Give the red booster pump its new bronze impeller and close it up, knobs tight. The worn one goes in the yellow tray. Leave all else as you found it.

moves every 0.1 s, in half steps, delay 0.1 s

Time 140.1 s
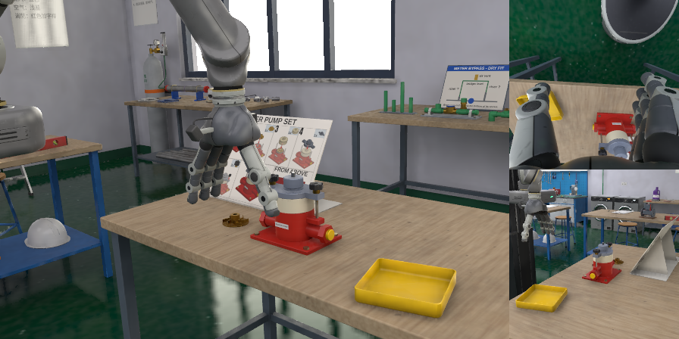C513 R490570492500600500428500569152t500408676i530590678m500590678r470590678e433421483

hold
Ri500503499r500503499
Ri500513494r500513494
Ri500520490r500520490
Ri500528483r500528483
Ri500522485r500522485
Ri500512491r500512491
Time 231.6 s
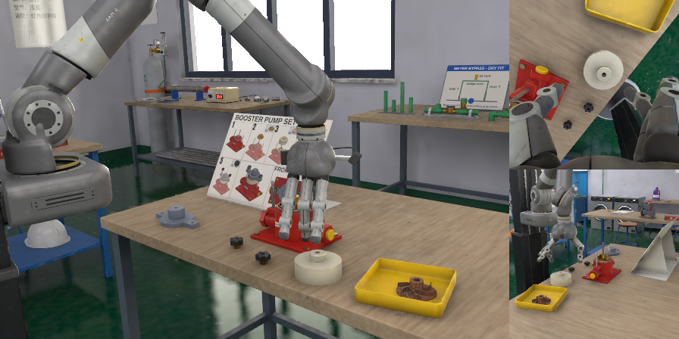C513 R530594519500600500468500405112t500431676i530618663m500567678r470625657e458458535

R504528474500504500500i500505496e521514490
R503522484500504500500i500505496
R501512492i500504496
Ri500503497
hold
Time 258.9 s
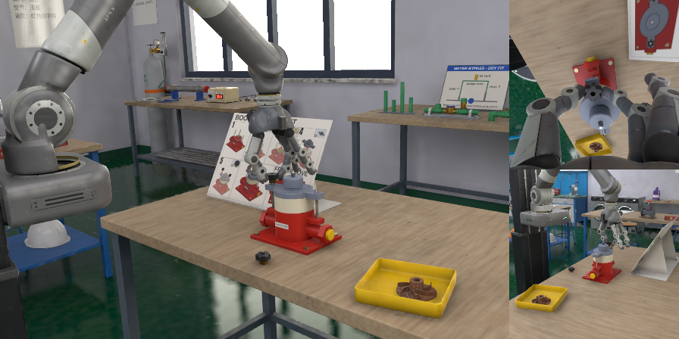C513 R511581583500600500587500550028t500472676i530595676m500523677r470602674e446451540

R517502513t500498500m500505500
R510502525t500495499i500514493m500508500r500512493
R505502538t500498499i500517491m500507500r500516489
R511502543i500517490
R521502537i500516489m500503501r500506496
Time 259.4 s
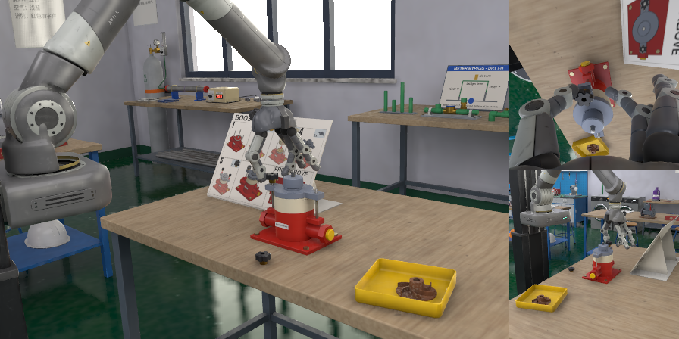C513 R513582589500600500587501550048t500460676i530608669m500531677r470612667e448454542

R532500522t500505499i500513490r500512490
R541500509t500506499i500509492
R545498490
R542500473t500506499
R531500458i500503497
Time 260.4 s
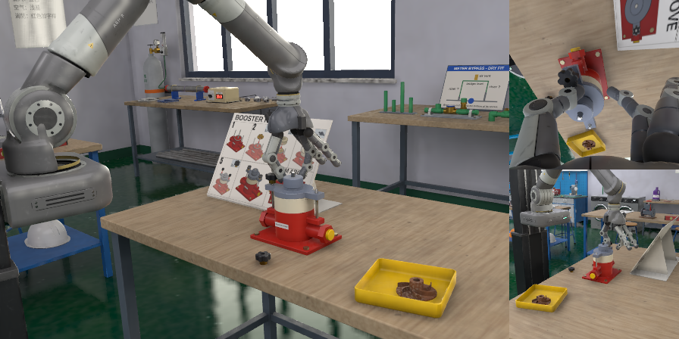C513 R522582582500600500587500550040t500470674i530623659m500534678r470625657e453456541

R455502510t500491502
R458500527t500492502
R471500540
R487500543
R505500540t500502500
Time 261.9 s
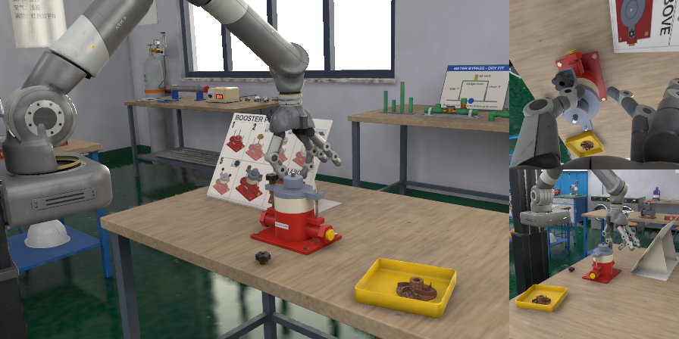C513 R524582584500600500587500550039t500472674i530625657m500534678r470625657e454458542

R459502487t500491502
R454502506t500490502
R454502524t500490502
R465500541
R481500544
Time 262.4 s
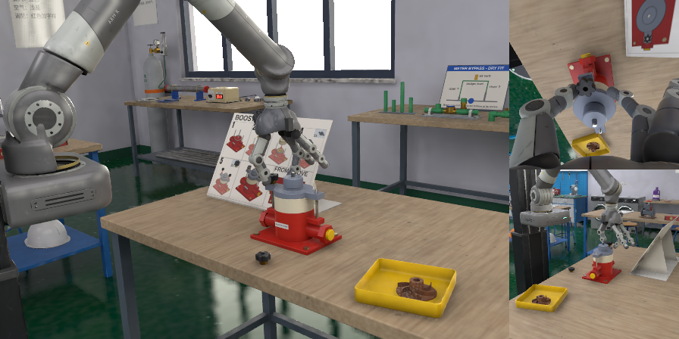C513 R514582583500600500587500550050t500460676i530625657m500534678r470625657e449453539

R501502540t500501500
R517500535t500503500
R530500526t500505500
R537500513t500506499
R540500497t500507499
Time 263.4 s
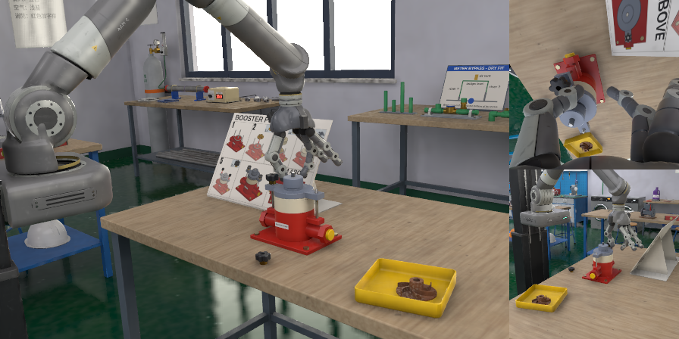C513 R525582587500600500587500550040t500470675i530625657m500534678r470625657e455459543

R470502470t500493502
R461504483t500492502
R454502502t500491502
R453502520t500492501
R465500537t500494501
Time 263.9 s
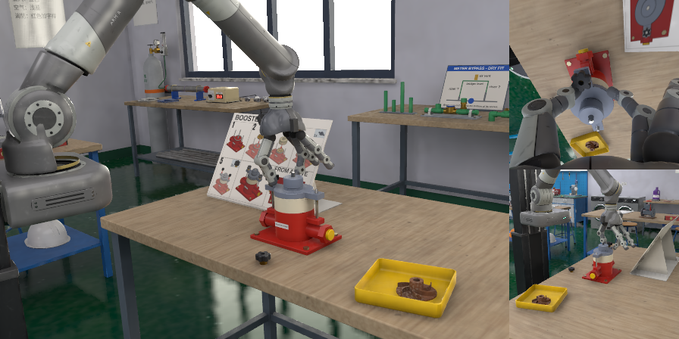C513 R517583581500600500587500550047t500463676i530625657m500534678r470625657e451454539

R479500544
R495500542t500501500
R511500537t500504499
R526500528t500506499
R537500515t500507499
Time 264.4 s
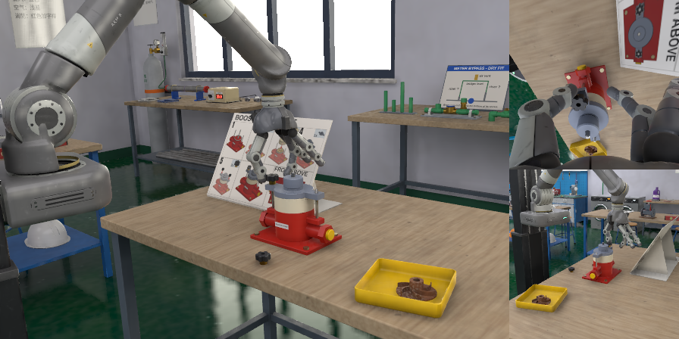C513 R514583592500600500587500550052t500458677i530625657m500534678r470625657e450455544

R540500499t500507499
R543500483t500507499
R535502465t500506499
R525502454
R517504465t500498500
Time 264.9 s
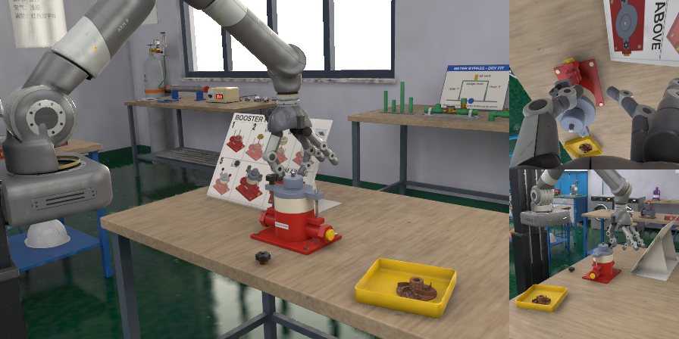C513 R524583590500600500587500550040t500470675i530625657m500534678r470625657e455459545

R514504477t500495501
R500502470t500495501
R479500456t500496501
R455498463t500496501
R442500482
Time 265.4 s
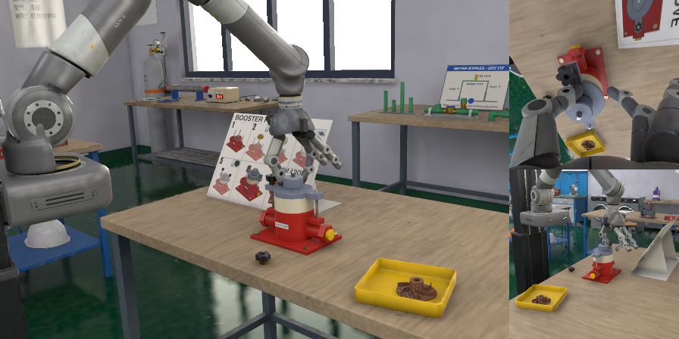C513 R522583580500600500587500550044t500466675i530625657m500534678r470625657e454457540

R444500508
R452500524
R471500520t500501500
Rt500501500
hold
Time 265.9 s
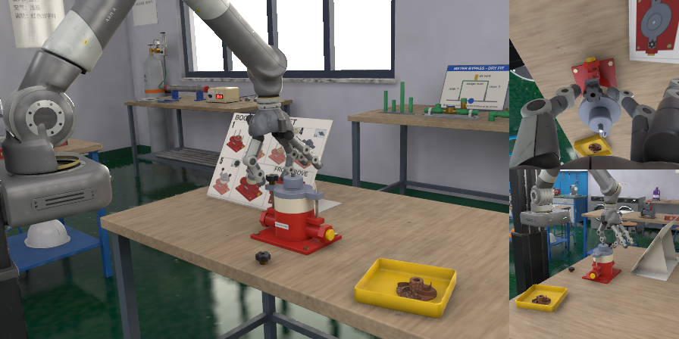C513 R511583583501600500586500550046t500464676i530625657m500534679r470625657e447452539

hold
hold
hold
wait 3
R500488500t500503500m500495499
R500476500t500512497i500497502m500482495r500495504
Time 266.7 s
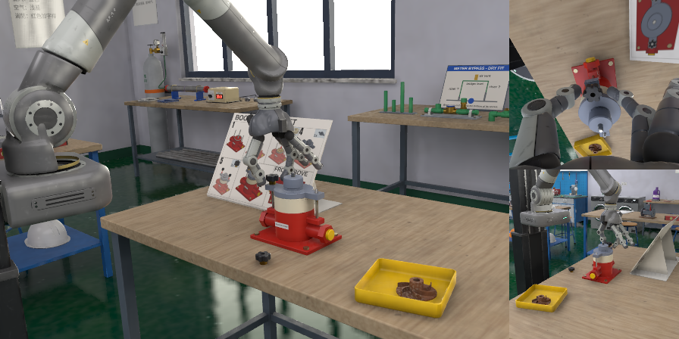C513 R511583583500600500586500550046t500465676i530625657m500534679r470625657e447452539

R498466500t500503499i500499500m500494498r500500501
R498462496500496500500t500513496i500498502m500482494r500496504
R496454478500472500500t500498501i500505496m500506502r500503498
R492452454500446500500i500505496m500507503
R488462429500434500500i500504496r500502498
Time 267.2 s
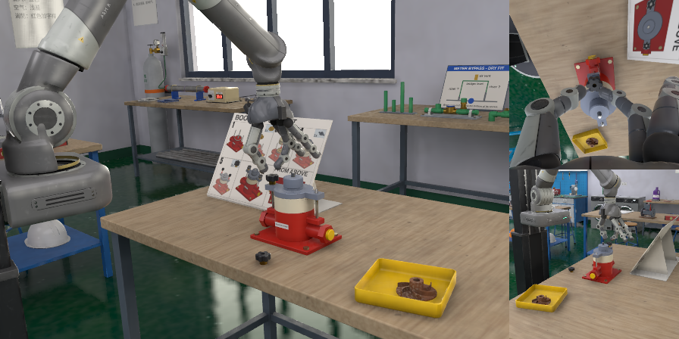C513 R510574581500600500581500558020t500475674i530620661m500518674r470623659e443448535

R485478411500432502500
R485496405498434502500
R485512403498434500500r500502498
R485530407498434500500r500503497
R485544413498434502500
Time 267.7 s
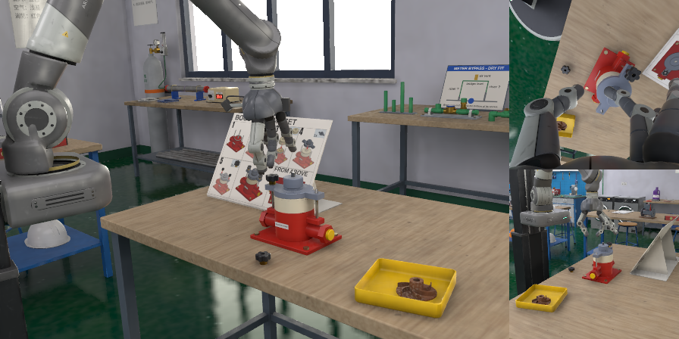C513 R506569557501600500529499596035t500470675i530624657m500528678r470622659e436441521

R488560423500434502500
R489572435500432500500
R490582449498434498500
R493588460498434498500
R496588474500434500500
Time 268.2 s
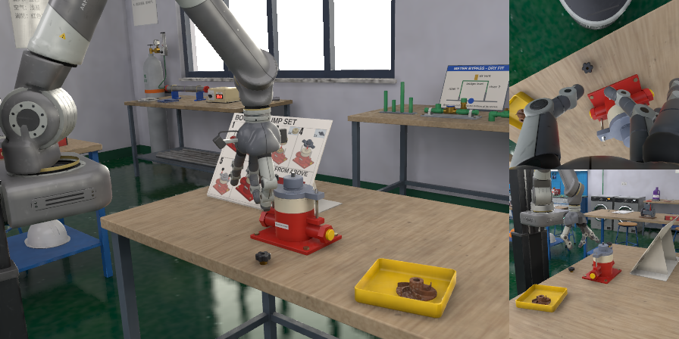C513 R502587537500600500465500594036t500470675i530624657m500528678r470622659e443443513

R499582484500434500500
R497566492500434498500
R498546498500438498500
R498522500500462500500
hold
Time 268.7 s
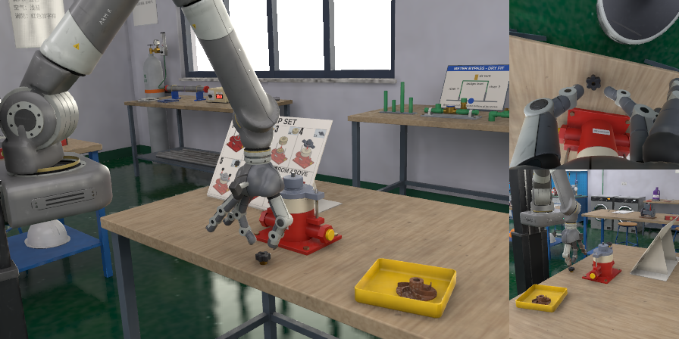C513 R502607533500600500416500554036t500470675i530624657m500528678r470622659e458453509

hold
hold
hold
hold
hold
R502518498
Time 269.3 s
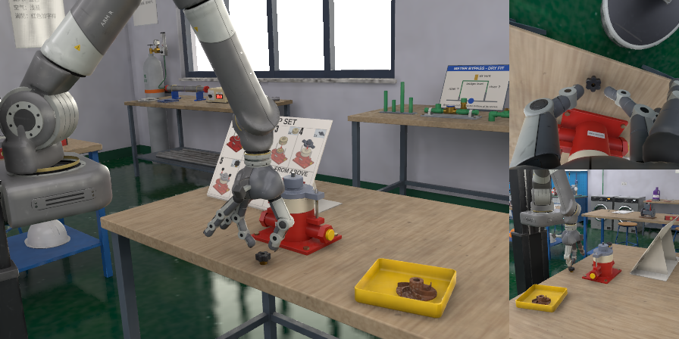C513 R502608533500600500413500550036t500470675i530624657m500528678r470622659e458454508

R504536498
R502538498
R500528500
R498514500
R502504500500500498500
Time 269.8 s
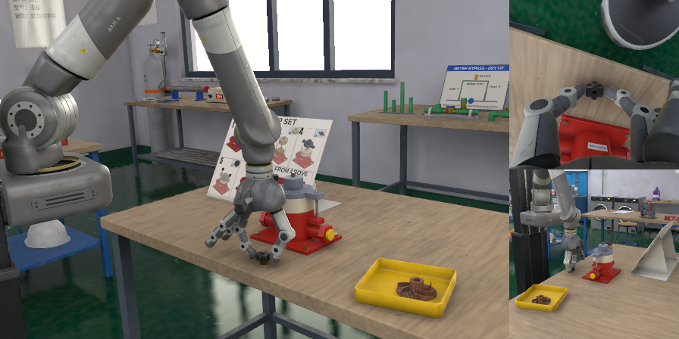C513 R502615533499600500413500550036t500470675i530624657m500528678r470622659e464458510

hold
hold
Rt500503500m500496500r500503497
Rt500511500m500489500
Rt500502500i500499501m500495499r500502498
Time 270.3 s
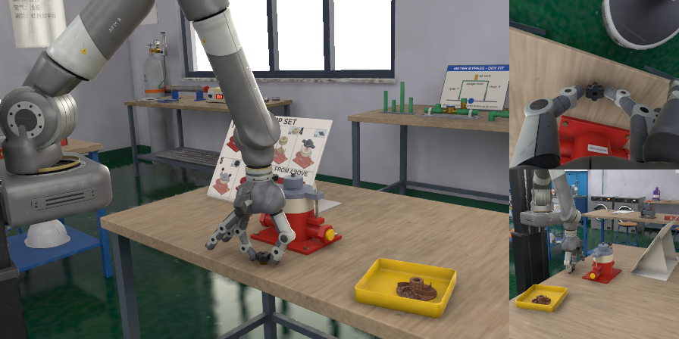C513 R502616533500600500413500550033t500471675i530624657m500527678r470622660e464458510

Rt500506499i500494505m500491497r500499501
R498498500t500506497i500493506m500489495r500495504
R498490500i500492506r500492506
R502474502t500508498i500492506m500489497r500491507
R508448505i500492506m500490497r500492506
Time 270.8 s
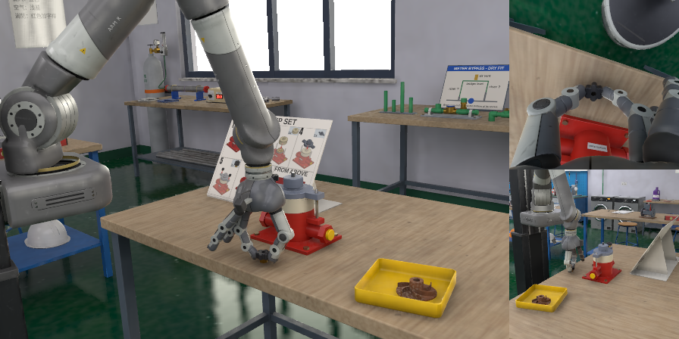C513 R502614533500600500413500550025t500474675i530617663m500522677r470615665e463458510

R517426513500498500500i500492505r500492505
R532416524i500492505m500489497r500496502
R544420531500498502500i500492505r500498501
R553426538500498502500i500492505r500495503
R557432542i500492505r500493504
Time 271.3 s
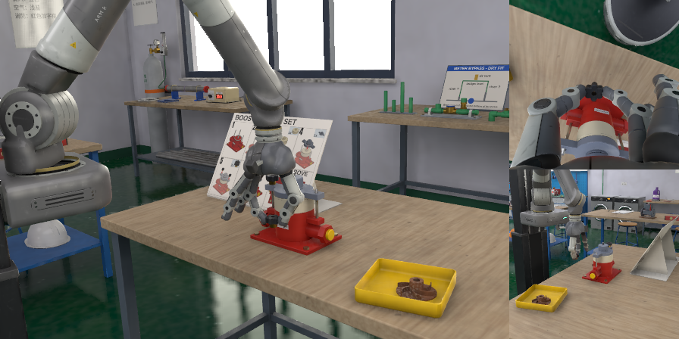C513 R510594538500600500413500549025t500475676i530605671m500523678r470607670e454450508

R560436546500498500500i500492504r500494503
R564442547
R566448549500498500500r500497501
R566454547500498500500i500498501r500496502
R557470542500498500500
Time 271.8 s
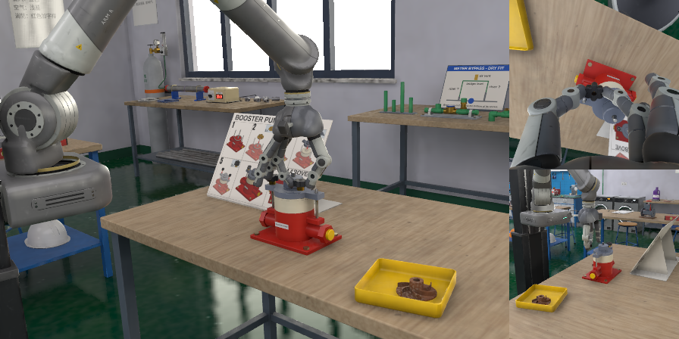C513 R528577551500600500412500547025t500475676i530596676m500523678r470599674e456451511

R544488531r500496502
R525508518
R508520505
R500514500
hold
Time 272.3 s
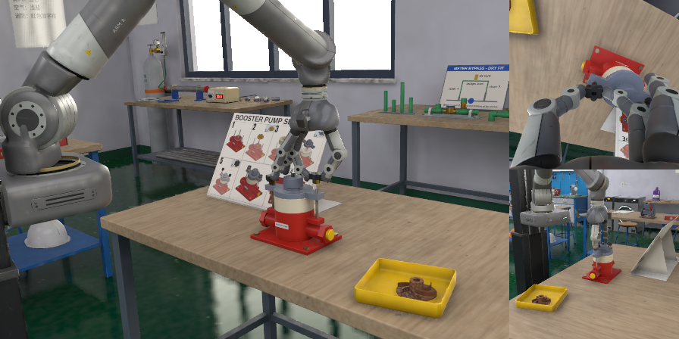C513 R536577557500600500412500547025t500475676i530595676m500523678r470595676e462457515

hold
hold
R500508500500498500500
R500516500
R500518500
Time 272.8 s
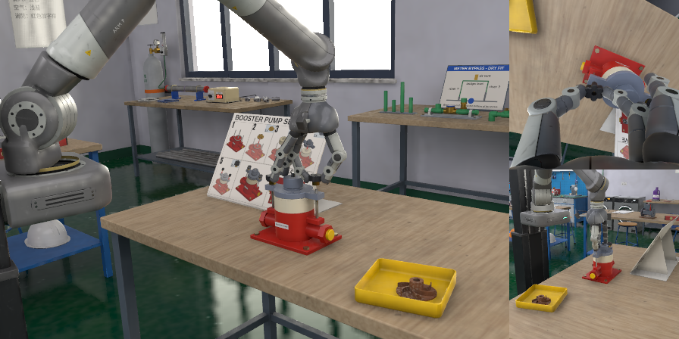C513 R536578557500600500411500546025t500475676i530595676m500523678r470597676e463458514

R500516500
R502514498
R502510500500508498500
R500508498500544498500
R500504500498584500500
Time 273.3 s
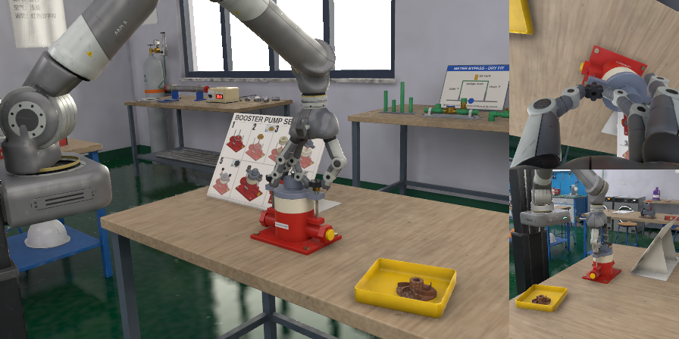C513 R536581557500600501415500552025t500474676i530595676m500523678r470601674e464459515

R500502500498600500500
R500502500498604498500
R500502500498606498500
R500502498500604500500
R500502498500604500500
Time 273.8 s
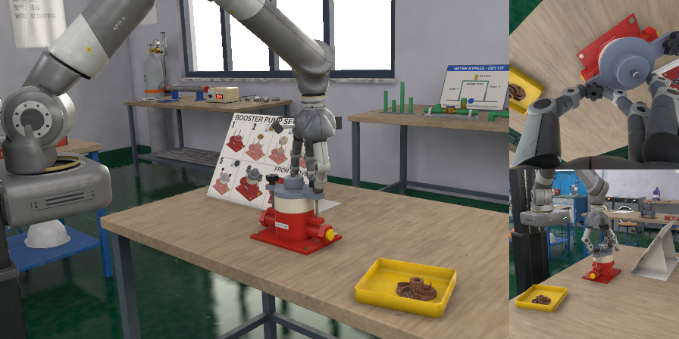C513 R536581557500600500494500600025t500474676i530596676m500522678r470595676e461457522

R500502500500604500500
R500502500500602500500
R500502500500602500500
R500502500500602500500
R500502500500596500500
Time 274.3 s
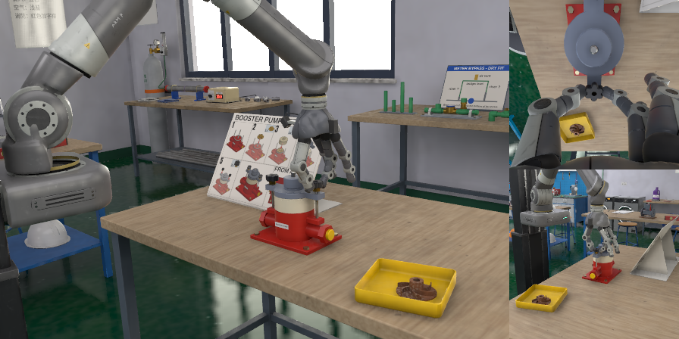C513 R536581557500600500581500559025t500475676i530595676m500523678r470595677e459457530

R500502500500558500500
R500502500500518500500
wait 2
R500502500500500500500t500503499m500495499
R504502502t500499500m500499500
R508502501t500498500m500501500
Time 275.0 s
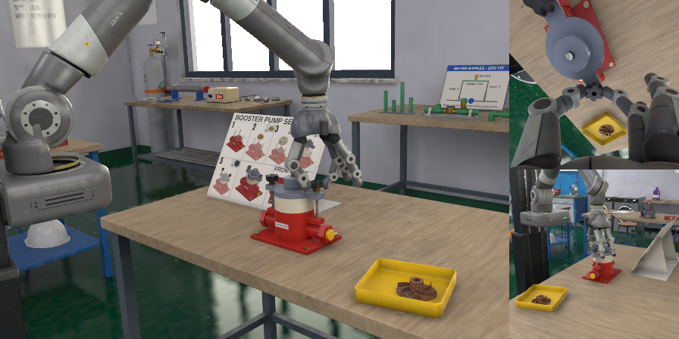C513 R536581557500600500597500526025t500475676i530595676m500523678r470595677e457457534

R512502503t500498500m500503500
R516502505t500498500m500505500
R519500509t500495500i500508496m500509500r500508496
R516502521t500495499i500517491m500508500r500517491
R513502535t500498499i500517490r500517490
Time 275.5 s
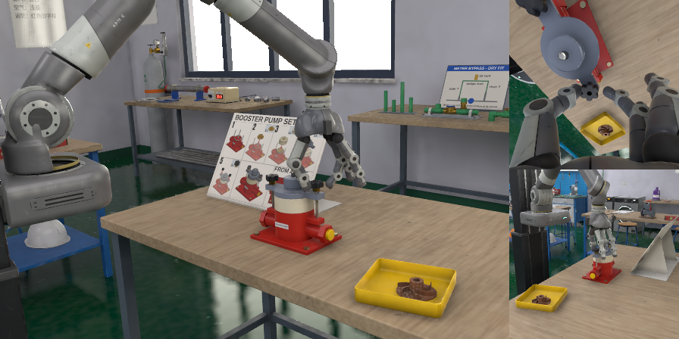C513 R538581558500600500597500526040t500465677i530596676m500528678r470596676e459459535

R519502541i500516489r500516490
R529500532t500504499i500512491r500512491
R537500513t500505499i500511491r500511491
R542500497t500506499i500507494r500508493
R540500479t500507499i500504496
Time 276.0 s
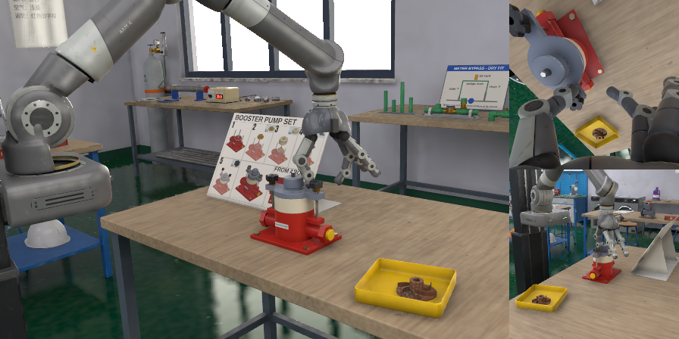C513 R544582566499600500597501525051t500459676i530620661m500533678r470620661e463464539

R535500461t500507499
R518500448t500504499
R500502450
R481502461t500496501i500501500
R470502472t500494501
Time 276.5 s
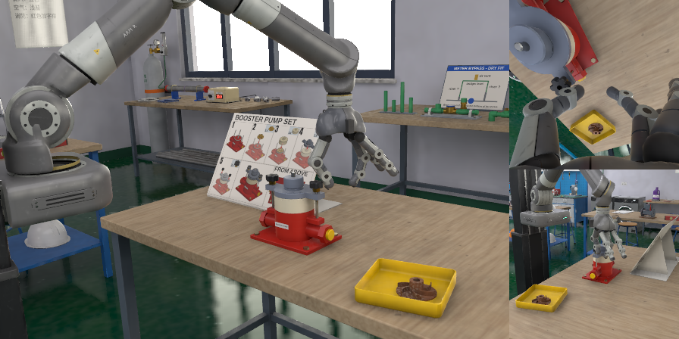C513 R550582557500600500597500525039t500471674i530624657m500533678r470624657e466466535

R461502487t500492502
R456502503t500491502
R460500523t500491502
R469500539t500493502
R484500547
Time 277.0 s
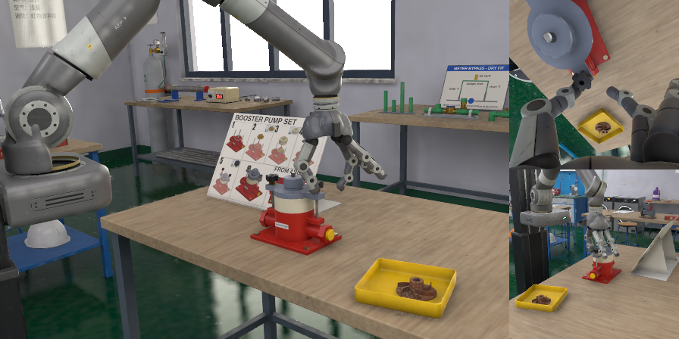C513 R541582554500600500597500526047t500463676i530625657m500533678r470624657e461460533

R500500546
R517500537t500502500
R530500526t500504499
R539500513t500506499
R540500499t500507499
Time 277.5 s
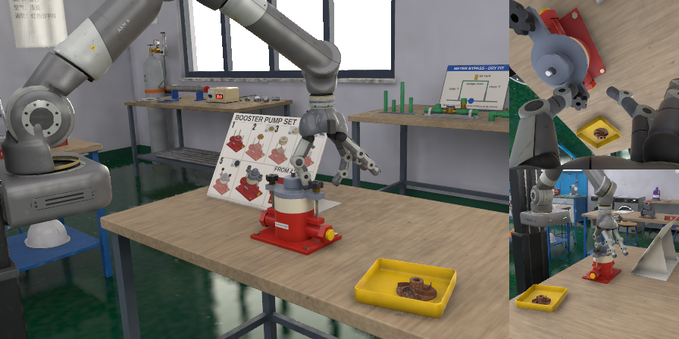C513 R542582565500600500597500526052t500458677i530625657m500533678r470624657e462463538

R540500479t500508498
R535500461t500508498
R520500448t500505499
R500502448
R481502459t500496501
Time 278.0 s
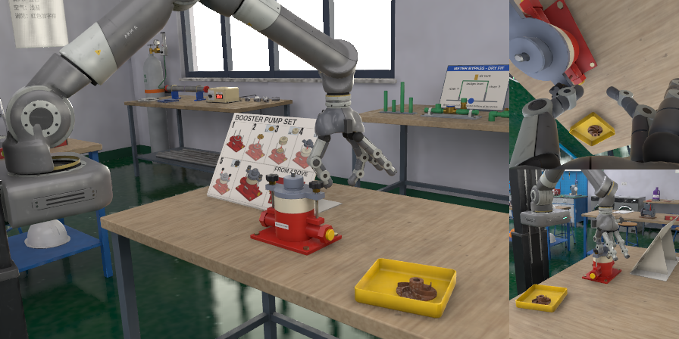C513 R551582560500600500597500525040t500470674i530625657m500533678r470624657e466467537

R470502472t500494502
R463502487t500493502
R456500503t500491502
R460500523t500491502
R467500539
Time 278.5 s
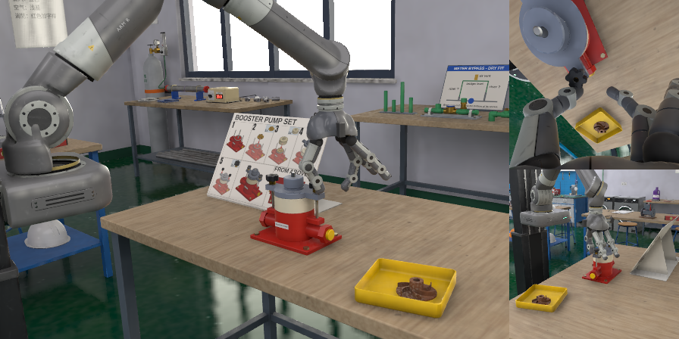C513 R544582553500600500597500526043t500467675i530625657m500533678r470624657e462461533

R484500547t500496500
R500500546
R515500537t500502499
R528500528t500504499
R537500513t500507499
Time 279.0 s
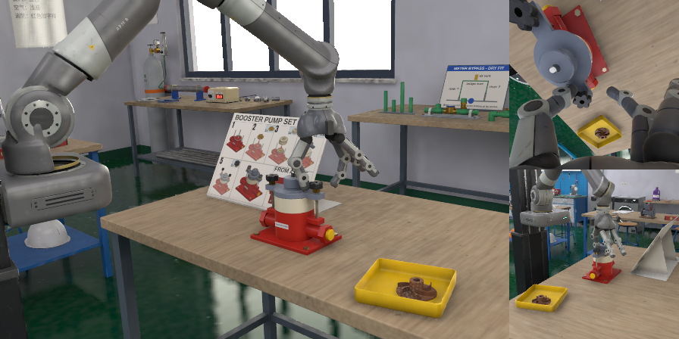C513 R540582563500600500597500526053t500457677i530625657m500533678r470624657e461462537

R542500499t500508499
R541500481t500509499
R535500461t500509499
R520502448t500506499
R500502448
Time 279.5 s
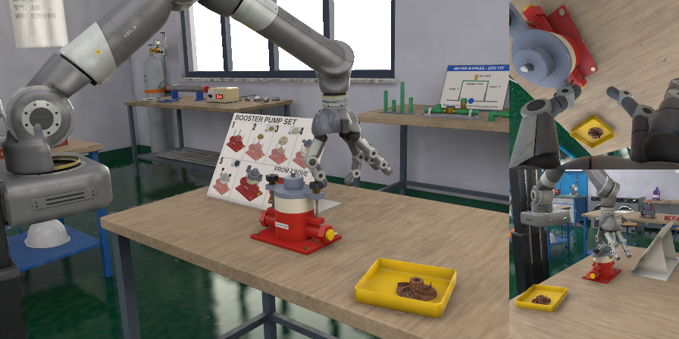C513 R550582564500600500597500525043t500467675i530625657m500533678r470624657e466467538

R481502459t500497501
R470502470t500495501
R461502485t500493502
R458502503t500491502
R460500521t500491502
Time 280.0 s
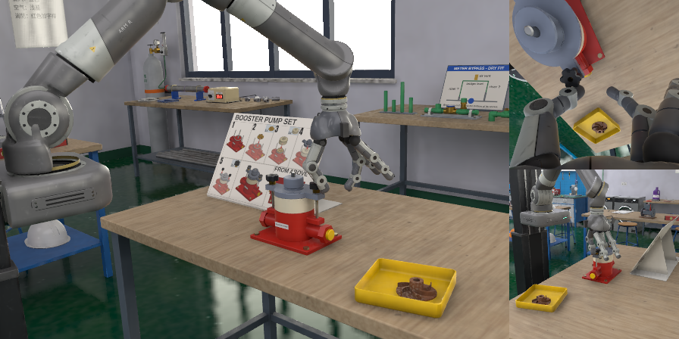C513 R546583553500600500597500526039t500470675i530625657m500533678r470624657e463462533

R465500539t500491501
R480500550
R498500548
R515502537t500502500
R528500526t500504500
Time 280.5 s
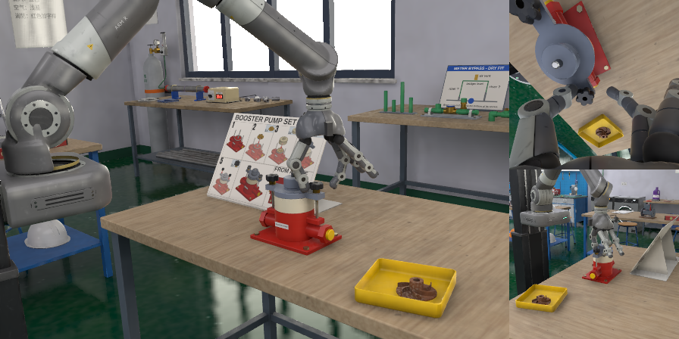C513 R539583562500600500597500526052t500458676i530625657m500533678r470624657e460461537

R537500513t500505499
R540500499t500506499
R539500481t500507499
R531500465t500506499
R518502450t500504500
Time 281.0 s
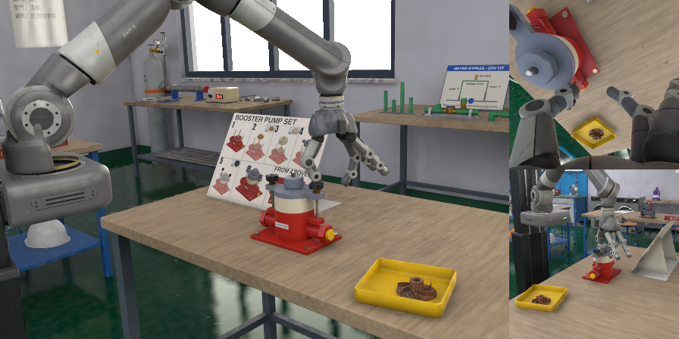C513 R548583566500600500597500525047t500463676i530625657m500533678r470624657e465467539

R502502448
R483502457t500496501
R471502468t500494501
R476502476t500492502
R482502479t500491502
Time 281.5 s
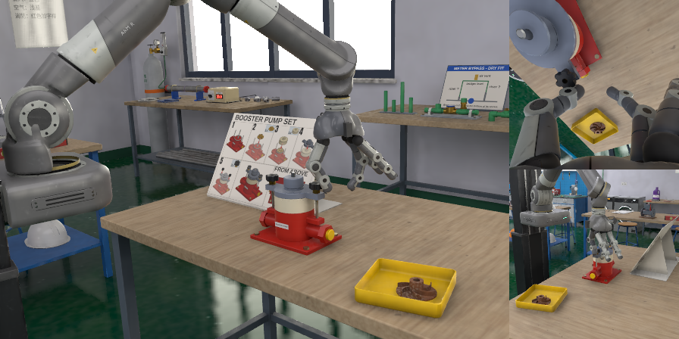C513 R548583554500600500597500526040t500470675i530625657m500533678r470624657e465464533

R469502490t500493501
R454500506t500498500
R454498524t500501500
R464498533
R482500523
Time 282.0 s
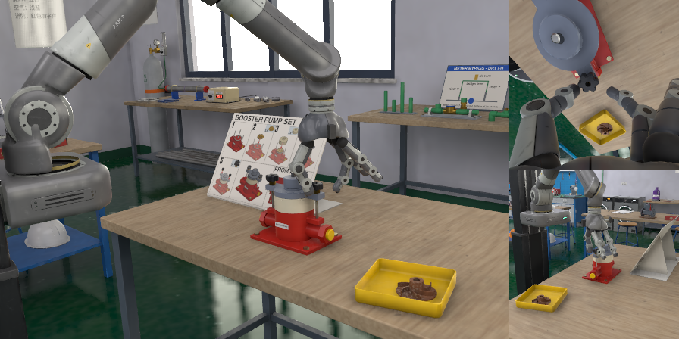C513 R539583554500600500597499526047t500462676i530625657m500533678r470624657e459459533

R495500508
hold
hold
hold
hold
hold
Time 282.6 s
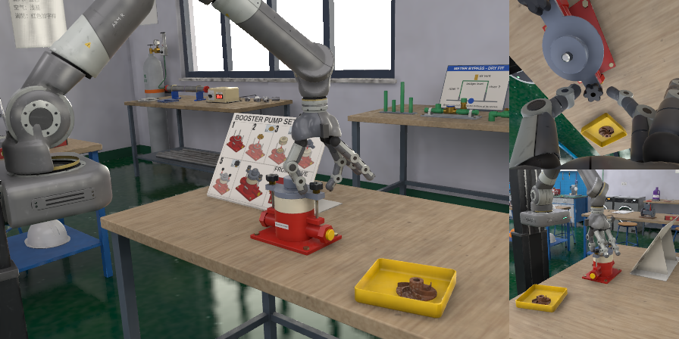C513 R536583557500600500597500526046t500464676i530625657m500533678r470624657e458458534

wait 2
R500496500500458500500t500509500m500491500
R498494500500418500500t500513500m500488500
R498492498500406500500t500513500m500488500
R498494498500412500500t500502499m500498499
R500496498500446500500t500506497i500497502m500489495r500496503
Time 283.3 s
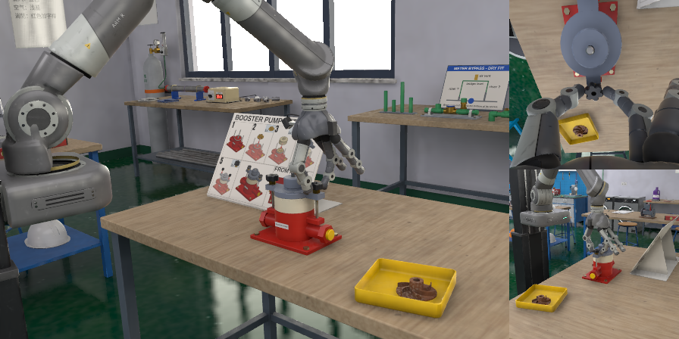C513 R536582557500600500572500569030t500472677i530625657m500525679r470624657e459457530

R500498500500482500500t500512494i500494505m500479490r500493506
R500500500t500516494i500493506m500474489r500492506
Ri500492506r500492506
Rt500517494i500492506m500473490r500492506
R500498500500508500500i500492506m500474490r500492505
